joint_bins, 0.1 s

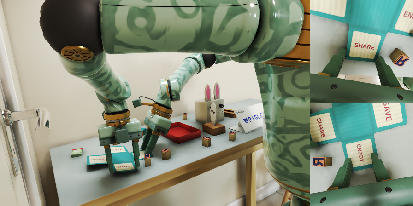R joints 96 3 -108 92 77 -62 68, 493 120 17, 30 36 -88, 78 -63 0, 38. L joints 114 46 -124 108 113 -78 42, 479 245 26, -4 3 -100, -63 -78 0, 61. Torso joints 236. Base. Camera 82 654 313, 55 -81 -21, -84 -54 -9

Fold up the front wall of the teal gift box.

128 128 128 128 128 128 128 88 128 128 128 128 128 128 128 141 128 128 128 128
